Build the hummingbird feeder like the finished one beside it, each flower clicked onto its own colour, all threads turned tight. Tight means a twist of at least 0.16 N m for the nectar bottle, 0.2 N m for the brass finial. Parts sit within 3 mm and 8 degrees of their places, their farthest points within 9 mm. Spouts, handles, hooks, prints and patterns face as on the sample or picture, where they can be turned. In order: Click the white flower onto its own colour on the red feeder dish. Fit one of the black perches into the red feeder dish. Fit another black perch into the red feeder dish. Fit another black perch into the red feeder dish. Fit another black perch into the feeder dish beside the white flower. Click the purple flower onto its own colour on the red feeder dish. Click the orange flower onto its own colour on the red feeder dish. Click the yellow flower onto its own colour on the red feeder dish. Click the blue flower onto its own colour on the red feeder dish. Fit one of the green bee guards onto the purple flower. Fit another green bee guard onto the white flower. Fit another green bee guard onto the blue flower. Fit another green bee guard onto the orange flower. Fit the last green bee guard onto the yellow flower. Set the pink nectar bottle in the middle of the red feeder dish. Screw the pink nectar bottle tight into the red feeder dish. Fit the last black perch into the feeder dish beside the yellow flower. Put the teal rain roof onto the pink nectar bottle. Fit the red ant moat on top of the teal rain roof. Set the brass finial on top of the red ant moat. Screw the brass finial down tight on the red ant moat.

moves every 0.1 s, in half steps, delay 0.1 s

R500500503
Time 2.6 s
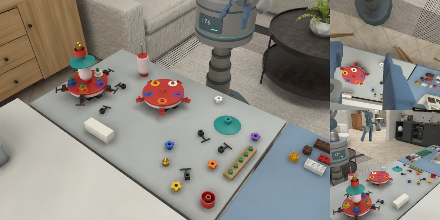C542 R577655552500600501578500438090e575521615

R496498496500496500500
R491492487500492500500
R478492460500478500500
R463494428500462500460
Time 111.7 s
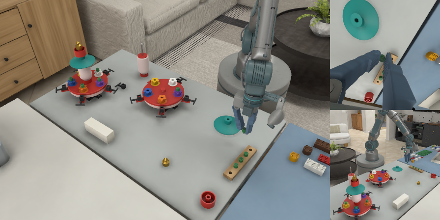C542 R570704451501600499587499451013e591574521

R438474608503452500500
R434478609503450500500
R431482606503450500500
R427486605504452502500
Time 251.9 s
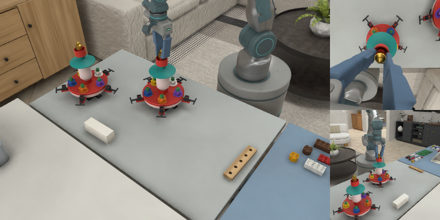C542 R492664515501600500443500582024e581570549

R503502500
hold
R504502502
hold
R504502502500500500500
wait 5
R504502502500500500511
hold
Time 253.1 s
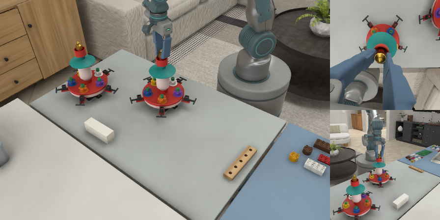C542 R492664515501600500443500582024e581570549

hold
R504502502500498500500
R503500500500492500500
R496498498499462501500
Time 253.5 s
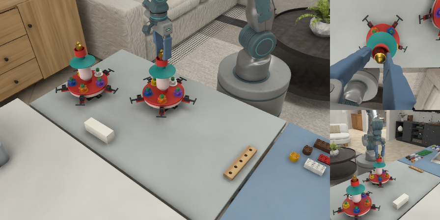C542 R492665515501600500443500582036e581570549

R488498495499428501500
R488498492500402500500
R494500490500390500500
R499500487500384500500
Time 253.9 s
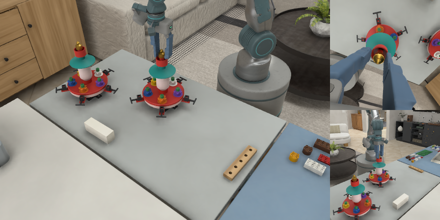C542 R489664513501600500408501538036e579570549

R504500486499382501500
R507500486499382501500
R511500488499382501500
R512500489500382500500
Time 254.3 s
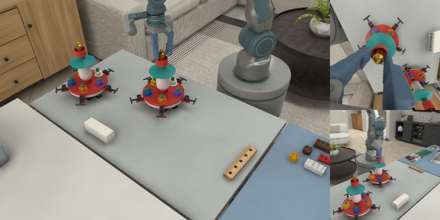C542 R490664510500600500411500454036e578571548

R513500491500382500500
R516500494500382500500
R519500497499384501500
R520500501499384501500
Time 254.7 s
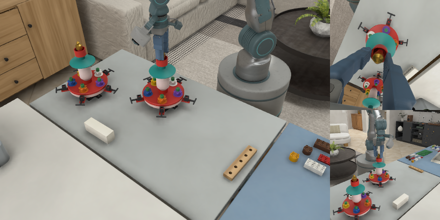C542 R492664508500600500479500402036e580570548

R518500505500382500500
R516500510500382500500
R515500511500384500500
R513502512500394500500
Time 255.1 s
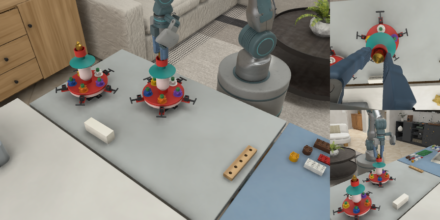C542 R496664509500600499561500421036e583570549

R511502512501408499500
R505500512501424499500
R499500511500442500465
R498500507500466500500
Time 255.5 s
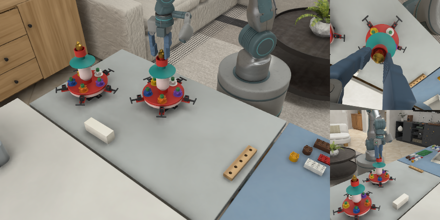C542 R497664511500600500596499473036e584569550

R501500504
hold
hold
hold
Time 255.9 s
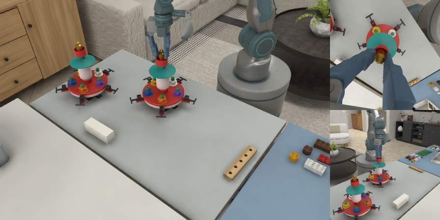C542 R496664511501600500598499483025e584569550

R504500502500506500500
R501500499500536500500
R502500496501568501500
R499500493501592501500
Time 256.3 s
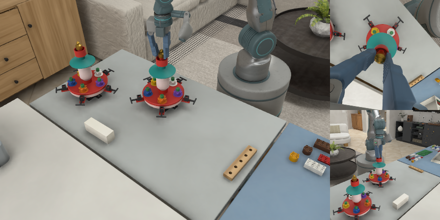C542 R496664511501600500594499466025e584569549

R498500494499604501500
R495500494499610501500
R495500494500610500500
R495500497500610500500
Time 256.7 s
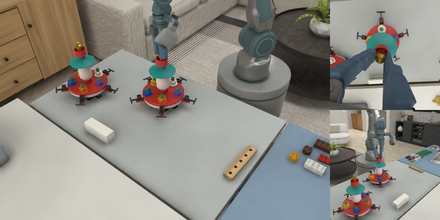C542 R494664509501600500544499410025e582570549

R493500498500612500500
R493500501500612500500
R493500504500610500500
R494500505500610500500
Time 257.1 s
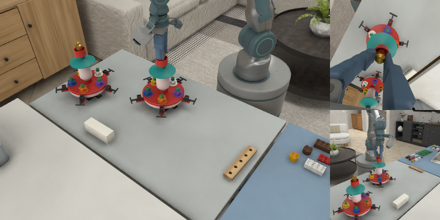C542 R492664509501600500464500407025e580570548

R495500507500612500500
R497500508500612500500
R498500510500610500500
R501500510500610500500
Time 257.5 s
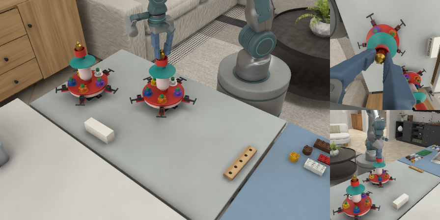C542 R490664511500600500407500463025e579570548

R504500510500612500500
R504500510500612500500
R506500510500610500500
R507500507500600500500
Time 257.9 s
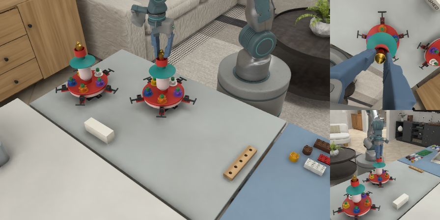C542 R490664513500600500410500543025e579570549

R508500506500584500500
R505500503499550501500
hold
hold
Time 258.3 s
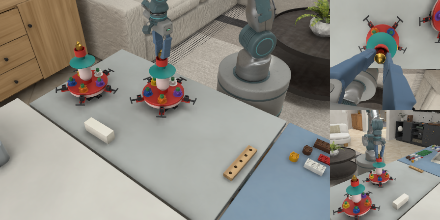C542 R491664515500600500441500581025e581570549

hold
R503502500500500500500
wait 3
R503502500500500500511
hold
hold
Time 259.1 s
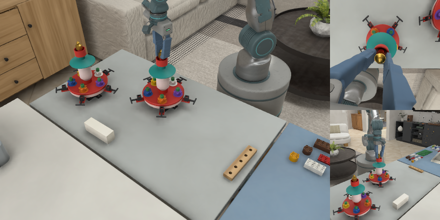C542 R491665515500600500442500581028e581570549

hold
R503500500500484500500
R496498498499452499500
R492498497497418500500
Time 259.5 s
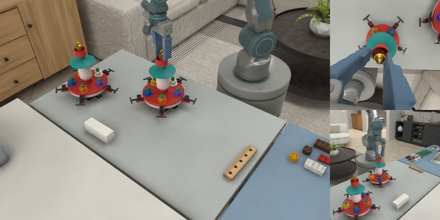C542 R491665514500600500435500576036e581570549

R491500492499396501500
R496500490501386501500
R501500486501382501500
R504500486500382500500
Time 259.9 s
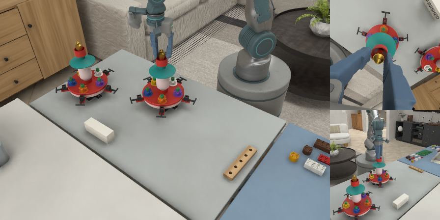C542 R489664512501600500400501509036e578570548

R508500488499384501500
R511500488499384501500
R515500490500382500500
R515500492500382500500
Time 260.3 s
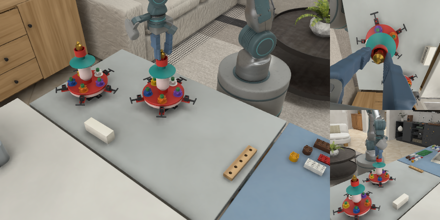C542 R490664509500600500429500430036e579570548

R517500495500382500500
R518500500500382500500
R518500503500382500500
R518500505499382499500
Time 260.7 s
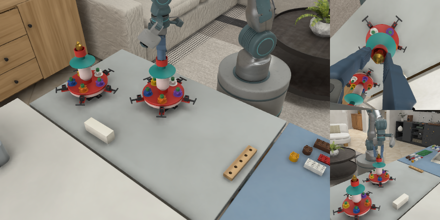C542 R494664508500600500509500400036e581570548

R518500508500384500500
R513500512500388500500
R512500513500398500500
R506500513500412500500
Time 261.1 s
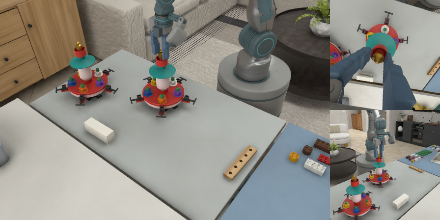C542 R496664510500600500580500440036e584569549

R502500511500428500500
R499500508501448499465
R500502506501474499500
hold
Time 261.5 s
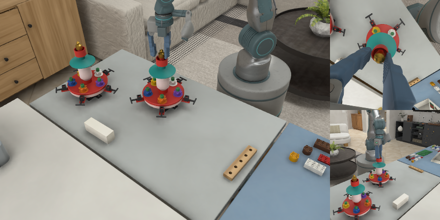C542 R496664511501600500599499484031e584569550

hold
R504500502500514500500
R503500497499546501500
R502500496500576503500
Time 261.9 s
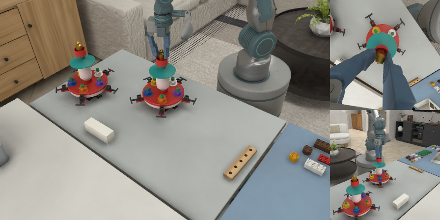C542 R496664511501600500597499477025e584569550

R499500493500598500500
R498500494500608500500
R496500496500612500500
R495500497500614500500
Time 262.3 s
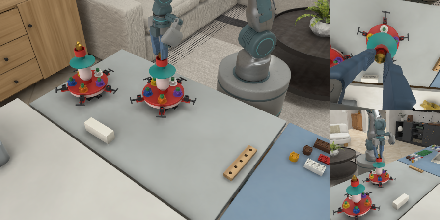C542 R495664509501600500558499419025e583570549

R493500498500614500500
R494500500500612500500
R494500502500612500500
R494500505500614500500
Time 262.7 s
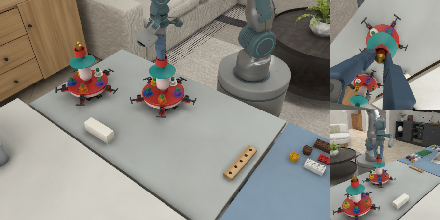C542 R492664509500600500480500402025e581570548

R495500507500614500500
R497500508500614500500
R498500510500612500500
R499500511500612500500
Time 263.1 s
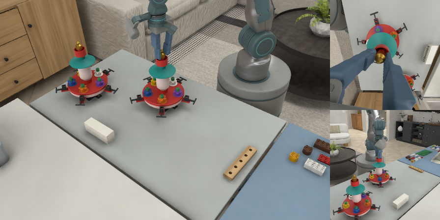C542 R490664511500600500414500449025e579570548

R501500510500614500500
R504500510500614500500
R506500510500612500500
R506500510499608499500
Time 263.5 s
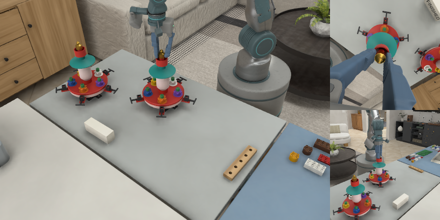C542 R490665513500600500404500529025e579570548

R508500509499600499500
R507500505500578500500
R504500502500540500500
hold
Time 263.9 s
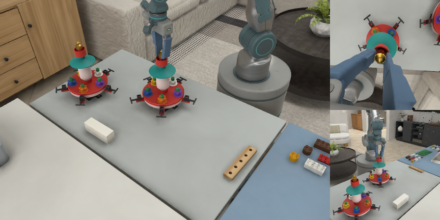C542 R491665515500600500439500580025e581570549

hold
R503502500
hold
hold
hold
R503502500500500500511
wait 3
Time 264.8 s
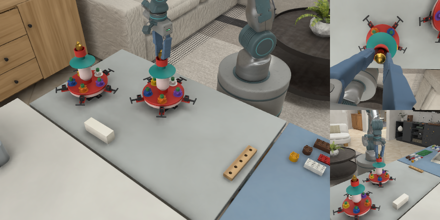C542 R491665515500600500441500580035e581570549

hold
R500500500499478501500
R494498500499444501500
R492498497500414500500
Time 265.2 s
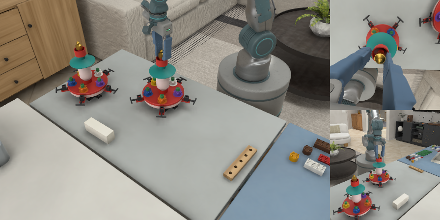C542 R491665514500600500436500577036e581570549

R493500493500394500500
R498502489500384500500
R501500486500382500500
R505500485500382500500
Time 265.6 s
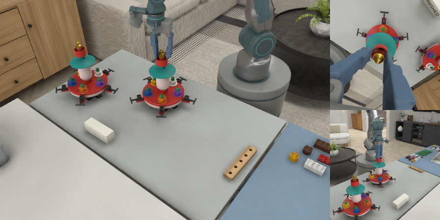C542 R489665512501600500401501514036e578570548

R509500486499382501500
R512500489499382501500
R515500492500382500500
R516500494500382500500
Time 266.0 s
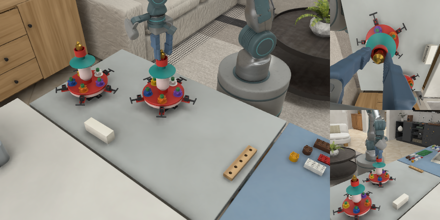C542 R490665509501600500426500433036e579570548

R517500495499384501500
R518500500499384501500
R520500504500382500500
R517500507500382500500
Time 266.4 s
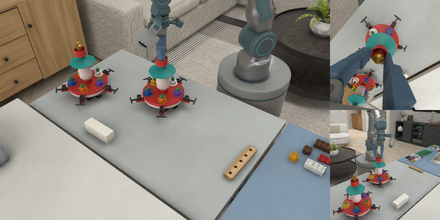C542 R494665508500600500504500400036e581570548

R516500510500382500500
R513500512500390500500
R511500512500402500500
R505500512500418500500
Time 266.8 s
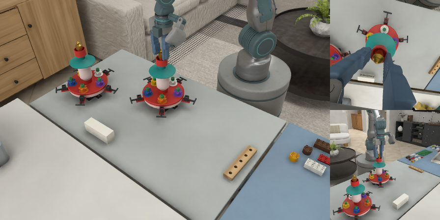C542 R496665510500600499578500438036e584569549

R502500511501434499465
R499500508501456499500
R500500506
R501500504500496500500
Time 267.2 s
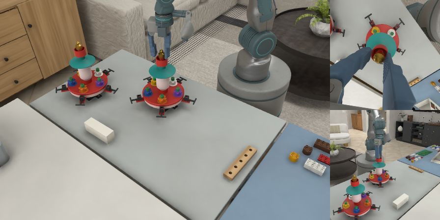C542 R497664511501600500598499483031e584569550

hold
R504500502500522500500
R503500497501556501500
R500500494501586501500
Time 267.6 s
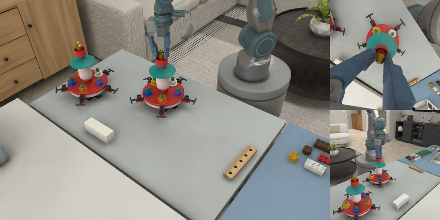C542 R496664511501600500598499479025e584569550

R499500493500604500500
R496500493499612501500
R495500494500614500500
R495500497500614500500
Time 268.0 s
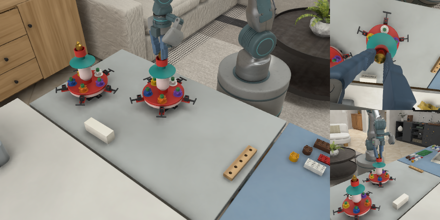C542 R495664509501600500561499421025e582570549

R493500498500612500500
R493500501500614500500
R493500504500614500500
R494500505500614500500
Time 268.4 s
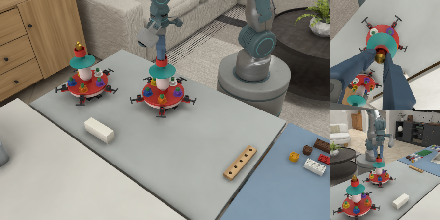C542 R492665509501600499483500401025e580570548

R495500507500614500500
R495500510500614500500
R498500510500614500500
R499500511500614500500
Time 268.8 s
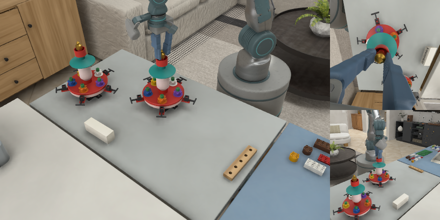C542 R490665510500600499416500446025e579570548

R502500511500614500500
R505500512500614500500
R506500513500614500500
R508500512499606499500
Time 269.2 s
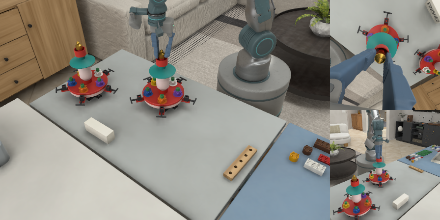C542 R490665513500600500403500525024e580570549

R508500509499594499500
R508500506500566500500
R505500503500530500500
hold
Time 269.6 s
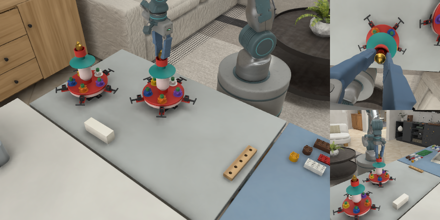C542 R491665514500600500440500580025e581570549

hold
R501500501500500500511
hold
hold
hold
